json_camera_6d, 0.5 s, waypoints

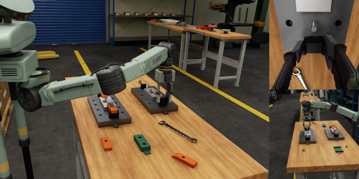R 143 44 1234, -2 94 35, 94 -9 31, 41. Base. Camera 540, 3 -94 -35
{"arm": {"position": [0.143, 0.044, 1.234], "rotation": [-0.327, -0.339, 0.882, 0.945, -0.095, 0.314], "gripper": 0.041}, "base": [0.000, 0.000, 0.000]}

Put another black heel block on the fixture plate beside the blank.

{"arm": {"position": [0.140, 0.050, 1.235], "rotation": [-0.327, -0.341, 0.881, 0.944, -0.158, 0.289], "gripper": 0.032}, "base": [0.000, 0.000, 0.000]}
